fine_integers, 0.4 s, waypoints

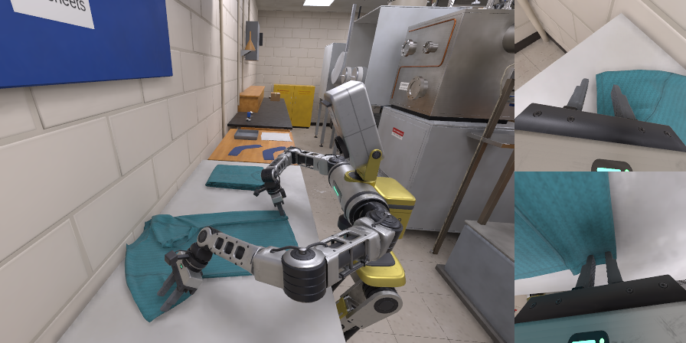R 286 -204 869, -34 -7 -94, 18 -98 0, 19. L 629 329 906, 57 38 -73, 55 -84 0, 42. Base. Camera 365 760 1501, 4 -91 -41, -100 -6 4
28625,-20415,86894,30442,2796,-5458,1928,62940,32871,90605,-26268,-7834,-10329,4219,0,0,0

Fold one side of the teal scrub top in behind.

26243,-20055,86764,30462,2292,-5912,1931,62936,32853,90611,-26268,-7831,-10327,4219,-26,0,0
